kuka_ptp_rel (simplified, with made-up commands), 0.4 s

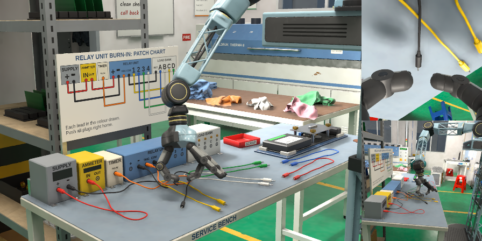R joints 16 86 40 104 -70 36 -156, 500 225 73, -30 14 -94, -70 -70 12, 22, tips 0 -24 158, 30 125 157, 0 22 160, -30 121 160. Torso joints 847. Base. Camera -629 1091 571, 78 -59 -21, -61 -79 -1

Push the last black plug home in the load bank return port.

PTP_REL {A1 -0.38, A2 0.84, A3 -0.03, A4 -0.03, A5 -1.29, A6 -0.02, A7 0.85}
GRIP(21.4)
SET_torso({t1 -2.0})
